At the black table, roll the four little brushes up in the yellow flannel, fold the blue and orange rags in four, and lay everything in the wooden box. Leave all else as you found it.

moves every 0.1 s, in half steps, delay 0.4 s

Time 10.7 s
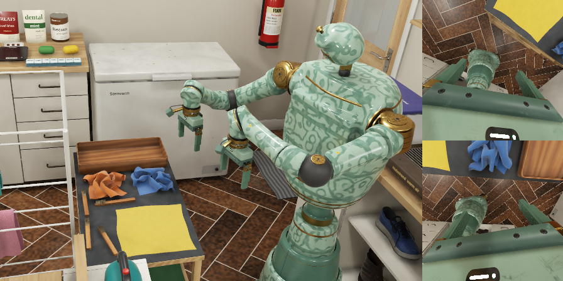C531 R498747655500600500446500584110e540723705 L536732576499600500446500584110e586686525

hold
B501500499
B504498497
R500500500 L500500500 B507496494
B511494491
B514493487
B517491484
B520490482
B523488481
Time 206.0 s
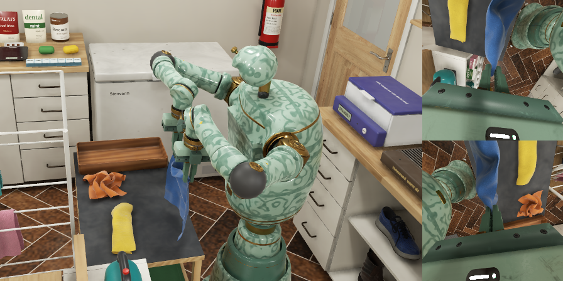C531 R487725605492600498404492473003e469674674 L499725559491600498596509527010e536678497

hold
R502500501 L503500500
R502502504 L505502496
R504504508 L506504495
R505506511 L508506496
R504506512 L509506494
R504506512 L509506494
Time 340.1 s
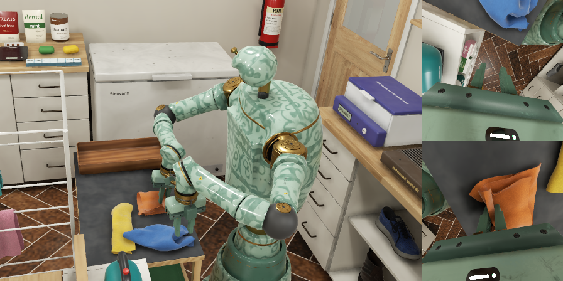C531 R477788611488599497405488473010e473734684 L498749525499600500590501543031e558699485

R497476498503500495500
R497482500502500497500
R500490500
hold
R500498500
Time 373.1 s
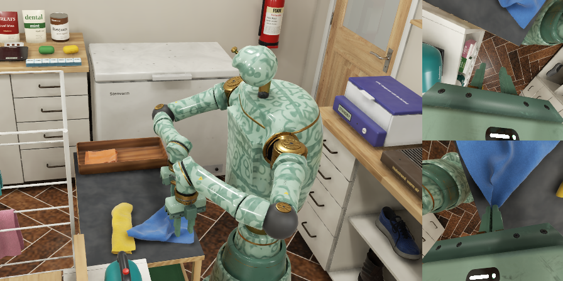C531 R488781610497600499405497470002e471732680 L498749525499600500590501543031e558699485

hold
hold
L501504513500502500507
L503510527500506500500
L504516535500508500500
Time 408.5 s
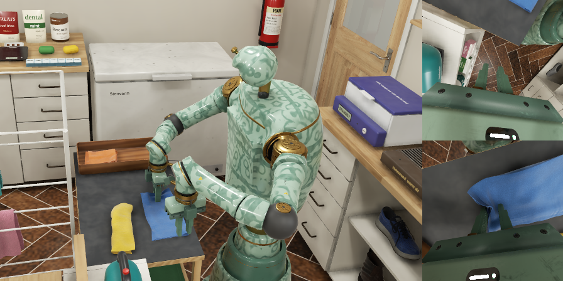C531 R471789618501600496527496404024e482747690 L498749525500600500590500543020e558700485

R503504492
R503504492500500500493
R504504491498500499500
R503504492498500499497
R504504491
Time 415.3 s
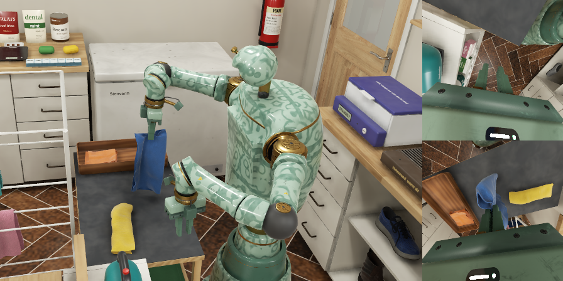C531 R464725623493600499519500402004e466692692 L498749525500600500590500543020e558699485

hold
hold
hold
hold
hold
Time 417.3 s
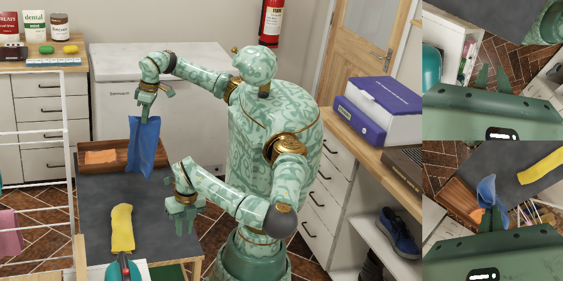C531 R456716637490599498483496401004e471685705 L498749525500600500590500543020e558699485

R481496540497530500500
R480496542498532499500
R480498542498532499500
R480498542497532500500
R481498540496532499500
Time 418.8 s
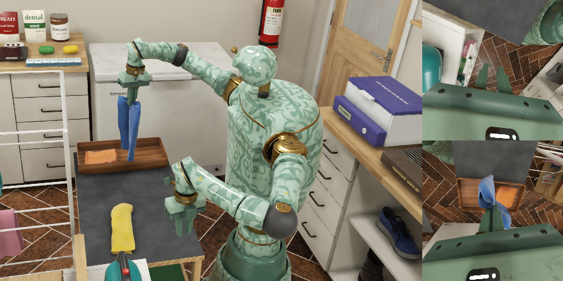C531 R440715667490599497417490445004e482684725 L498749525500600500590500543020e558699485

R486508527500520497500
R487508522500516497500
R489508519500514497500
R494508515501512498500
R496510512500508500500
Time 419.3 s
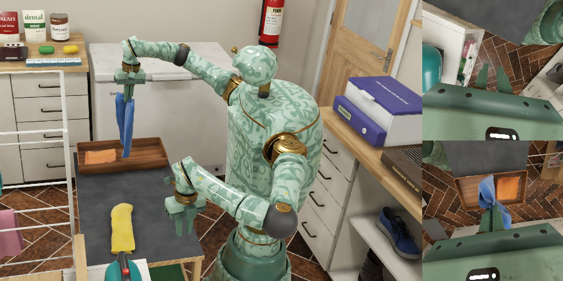C531 R436716675492600498408492463004e484685728 L498749525500600500590500543020e558699485

R498512506501504498500
R498514503
R499518502500500497500
R502520501500500497500
R503520502
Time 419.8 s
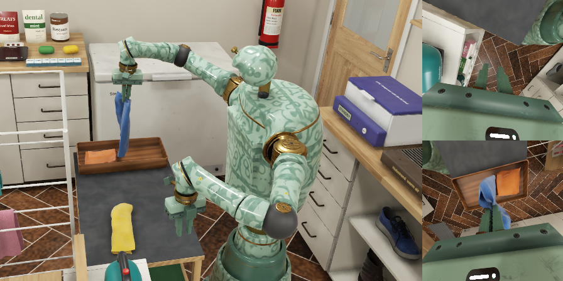C531 R434719679494600498404493473004e485686729 L498749525500600500590500543020e558699485

R502520501501500498500
R499516502500500497500
R499512502
R502506501501500498500
hold
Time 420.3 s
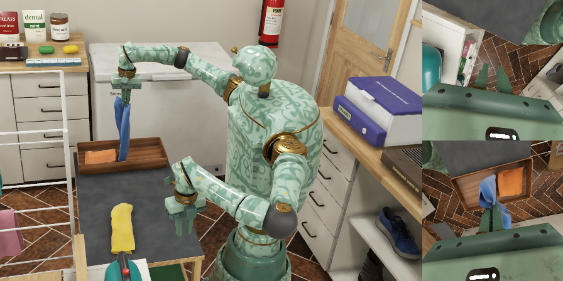C531 R433725679496600499404496473004e485688729 L498749525500600500590500543020e558699485

hold
hold
hold
hold
hold
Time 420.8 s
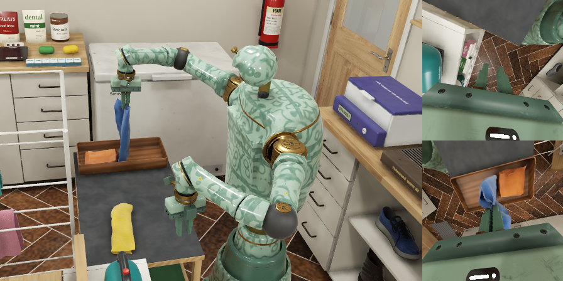C531 R433727680497600499404497473004e484689729 L498749525500600500590500543020e558699485

hold
hold
hold
hold
hold
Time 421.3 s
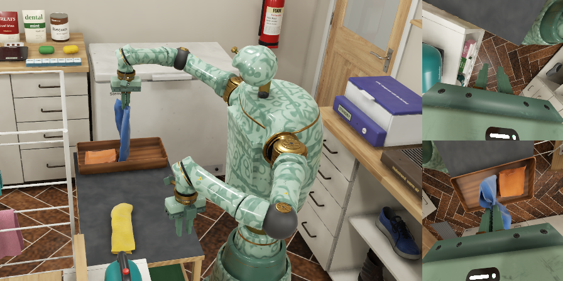C531 R433727680497600499404497473004e484689729 L498749525500600500590500543020e558699485

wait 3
R503504502
R505508503
R508510503
R509512504500500497500
R511512505
R514512505
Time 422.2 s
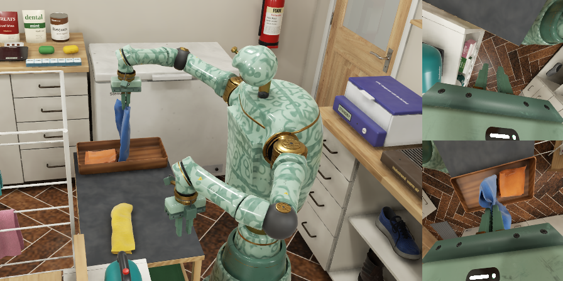C531 R434728680497600499404497473004e485689729 L498749525500600500590500543020e558699485

R515512506501500498500
R517510507501500496500
R520510507502500494500
R521510508502500494500
R523510509501500496500
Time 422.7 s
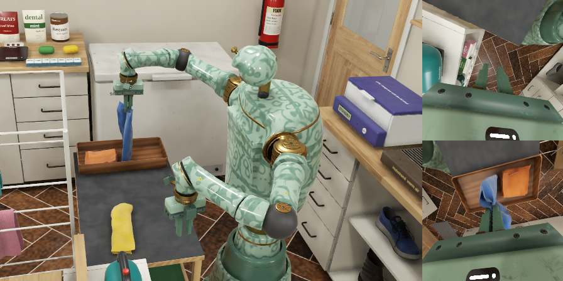C531 R437731681499600500404499473004e487691732 L498749525500600500590500543020e558699485

R526508509501500496500
R526510509501500496500
R526510509501500496500
R526510509501500496500
R526510509502500497500
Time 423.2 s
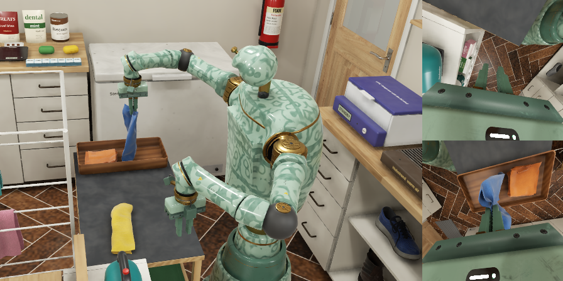C531 R442734683503600500404503473004e488692734 L498749525500600500590500543020e558699485

R527512510502500497500
R527512510501500496500
R527512510501500496500
R529512508501500496500
R529512508501500496500
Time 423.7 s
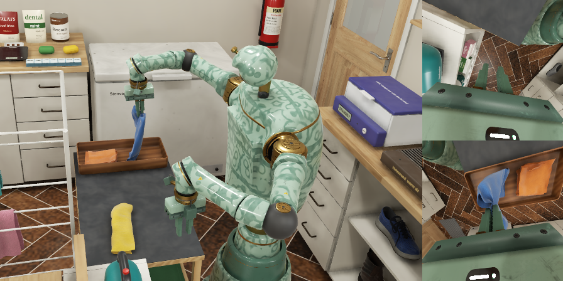C531 R448737685506600502404506472004e492693737 L498749525500600500590500543020e558699485

R527512510501502496500
R527514510502500494500
R529514508502500494500
R529514508502500494500
R526514509
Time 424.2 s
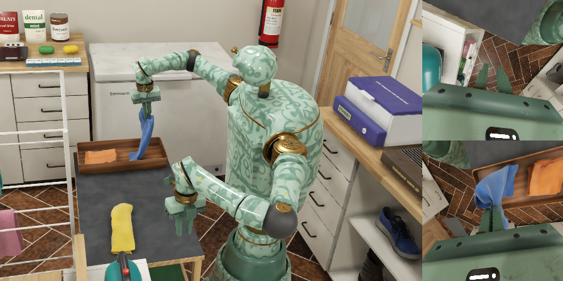C531 R456741688510599502404510473004e497695741 L498749525500600500590500543020e558699485

R524516507501500496500
R523516506501500496500
R521516505502500497500
R518518506502500497500
R518518506
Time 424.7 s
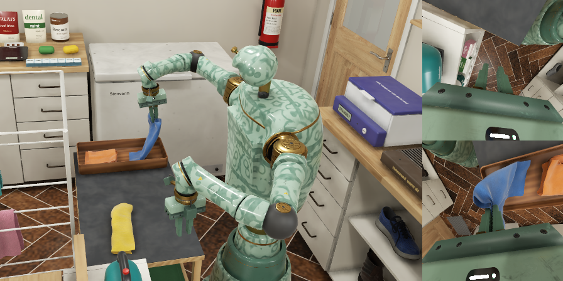C531 R463744690514599504405514473004e500696743 L498749525500600500590500543020e558699485

R518518506500500497500
R517520504500500497500
R512520504
R510518503501500498500
R506518502501500498500
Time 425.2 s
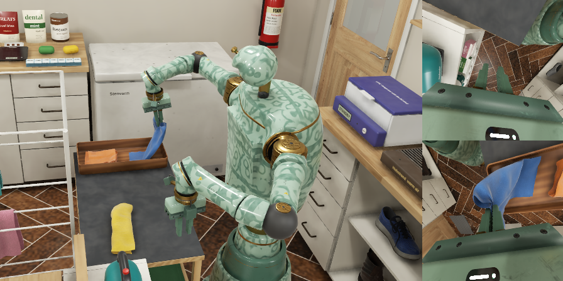C531 R468750691517598505405518473004e503698745 L498749525500600500590500543020e558699485

R504518501
R500518500501500498500
R498516499
R496516499
R496516499
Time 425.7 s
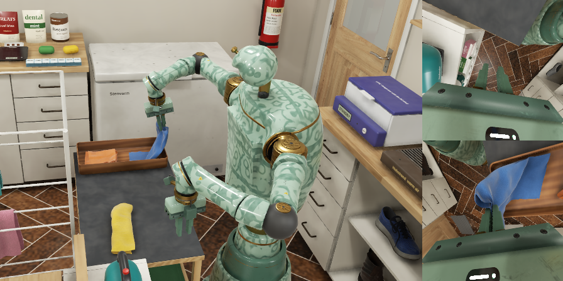C531 R471755692519598505406520473004e504699746 L498749525500600500590500543020e558699485

R496514499500500497500
R498512499
R498508499
R498504499
hold
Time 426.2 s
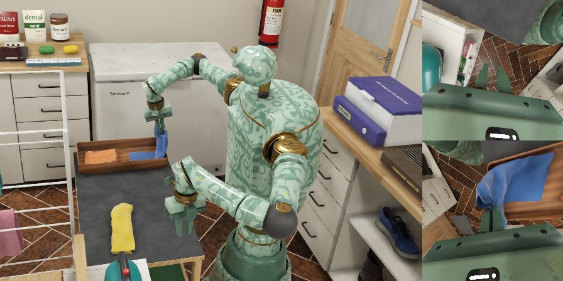C531 R470760692520598506406521473004e503700745 L498749525500600500590500543020e558699485

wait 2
R497502498501500498500
R491504496502502497500
R486508492503504495500
R483508490502504494500
R481510489502504494500
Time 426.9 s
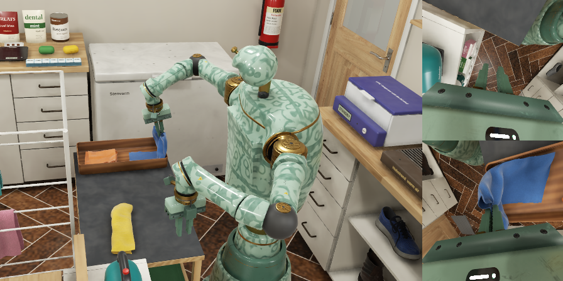C531 R469761692521598506406522473004e502701745 L498749525500600500590500543020e558699485

R480510490503504492500
R480512490505504493500
R481512489505502493500
R481512489503502492500
R481512489503504492500
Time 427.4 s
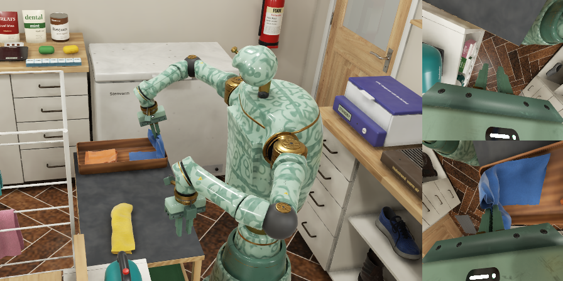C531 R465763689526596507407526476004e496701741 L498749525500600500590500543020e558699485

R480514490503504492500
R480516490504504491500
R480516490504504491500
R480516490505504493500
R483518490505502493500
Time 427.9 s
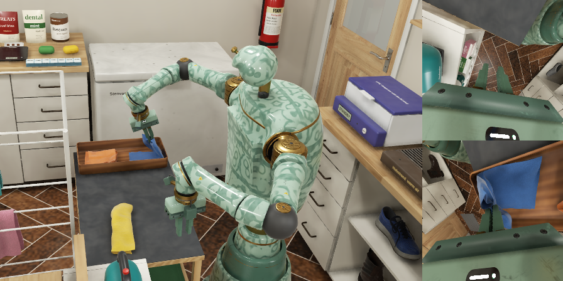C531 R459767687533594509408534480004e489703734 L498749525500600500590500543020e558699485

R484518491503502492500
R486518492503502492500
R487518494502502494500
R489518495502502494500
R489518495503500495500
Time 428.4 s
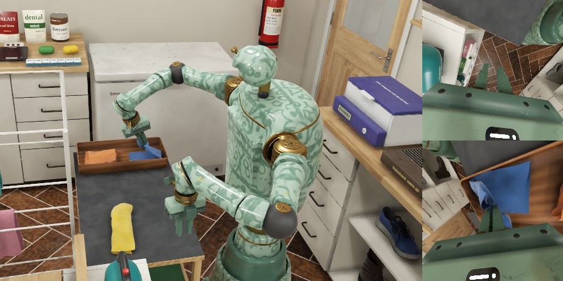C531 R454771684541591512411542485004e482705726 L498749525500600500590500543020e558699485

R488520496503500495500
R491520496502500494500
R492518497501502496500
R492514497502502497500
R494512498502500497500
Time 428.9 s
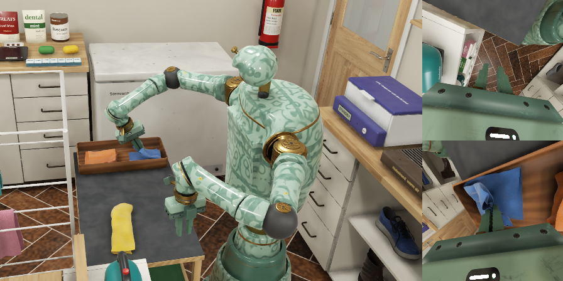C531 R450777682547587513414548487004e477708719 L498749525500600500590500543020e558699485

R497510498
R498504499
hold
hold
hold
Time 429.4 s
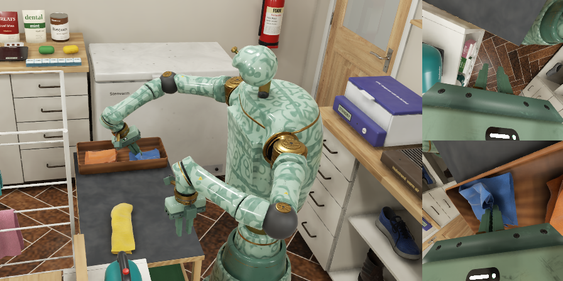C531 R448782681551585514416553488004e474711713 L498749525500600500590500543020e558699485

R498500503
R497500505501502498500
R495500507
R493502507
R494502505502502501500
R497500505
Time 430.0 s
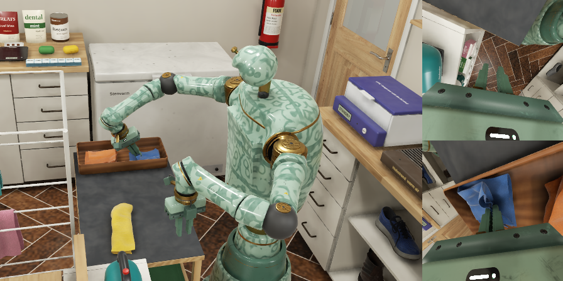C531 R447782681551585515416553488004e474711713 L498749525500600500590500543020e558699485

hold
hold
hold
R500500500500500500519
R500500500499500502500
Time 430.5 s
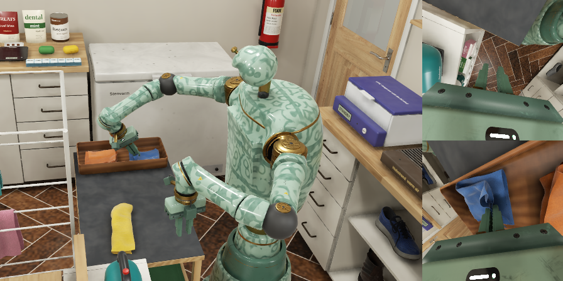C531 R445782683551584515416553490004e474712712 L498749525500600500590500543020e558699485

hold
R500498500499500502500
R500498500499500504500
R500498500499500504500
R500500500499500504500
R500500500498500506500
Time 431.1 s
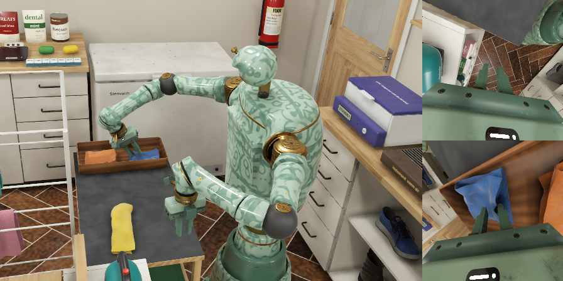C531 R445783683551585514415552490023e474712713 L498749525500600500590500543020e558699485

R500500500497500508500
R497500500496500512500
R497502500496500517500
R498504499493500520500
R498504499492500521500
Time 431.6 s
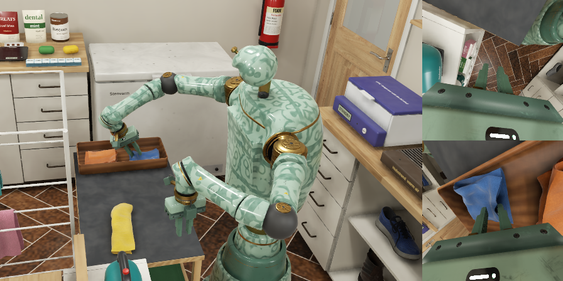C531 R445783683547587513413549490023e475711715 L498749525500600500590500543020e558699485

R497502498494500523500
R496504499494500523500
R496504499493500520500
R496502499494500515500
R493500500495500514500
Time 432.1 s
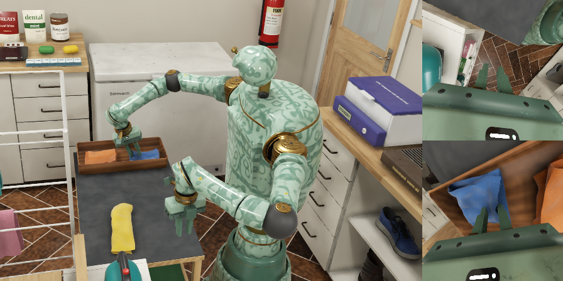C531 R444783683533594509407534488023e479711722 L498749525500600500590500543020e558699485

R491502499495500514500
R491502499496500512500
R488500499496500512500
R487500498497500510500
R487500498497500510500
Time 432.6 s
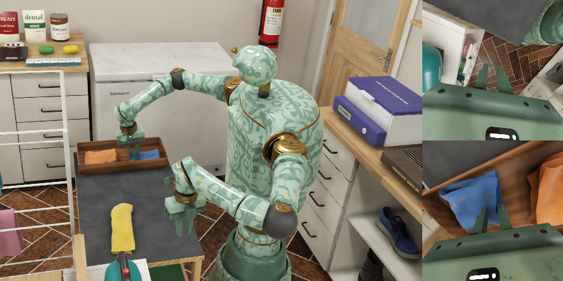C531 R443784682517599505402517486023e484711728 L498749525500600500590500543020e558699485

R488500499497500508500
R488500499497500508500
R488500499498500506500
R487498498498500506500
R487498498498500506500
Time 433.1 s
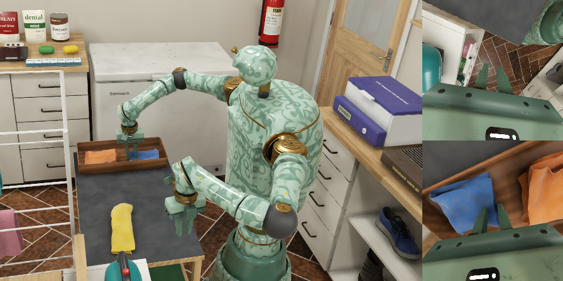C531 R439785682506600502401506486023e486712730 L498749525500600500590500543020e558699485

R487498498498500506500
R488498499499500504500
R491500499
R494500498500500503500
hold
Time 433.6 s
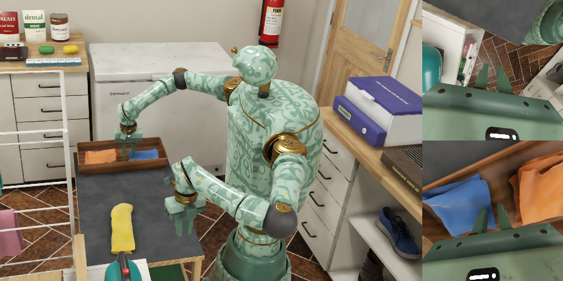C531 R436785682500600500401500486023e486712730 L498749525500600500590500543020e558699485

R500498500499500502500
hold
hold
R500490500e497488500
R500478500
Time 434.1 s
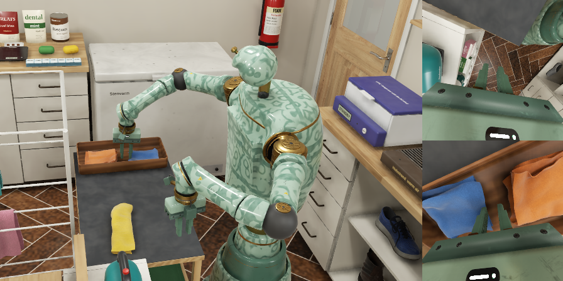C531 R433785681497600500401497486023e486712730 L498749525500600500590500543020e558699485

R500470497500498500500
R500468497
R500466497
R500466497
R500472497
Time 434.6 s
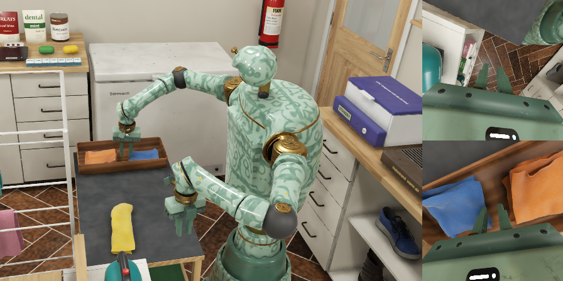C531 R433783681497600499401497486023e485710730 L498749525500600500590500543020e558699485

R498478499500498500500
R500488500
hold
hold
R502490487500500500540
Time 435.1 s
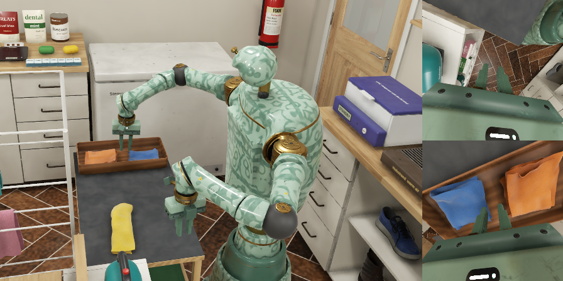C531 R433774680497600499401497485023e485708730 L498749525500600500590500543020e558699485

R504478473500500500540
R504470463500498500540
R506468457500498500531
R506472453
R507478449500498500500
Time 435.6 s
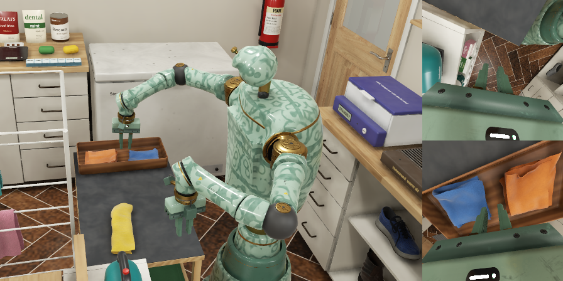C531 R433772679497600499401497484024e485707730 L498749525500600500590500543020e558699485

R507486441
R509492435
R509496428
R508496420
R511494412500498500500
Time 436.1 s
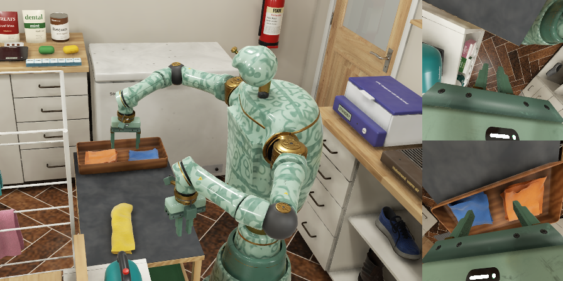C531 R434765668497600499402497483086e480704725 L498749525500600500590500543020e558699485

R513494406
R512496403
R511498405
R511498405
R511496405
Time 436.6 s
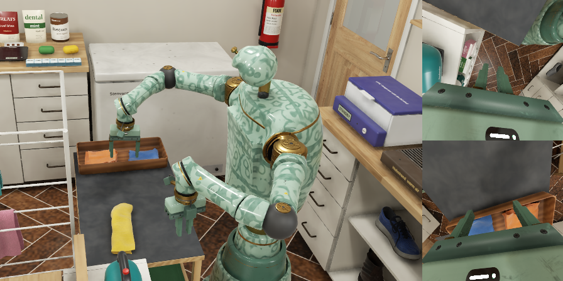C531 R437763647497600499402497482086e472704711 L498749525500600500590500543020e558699485

R512496408499498502500
R511498412
R510502414
R511504412
R512506410
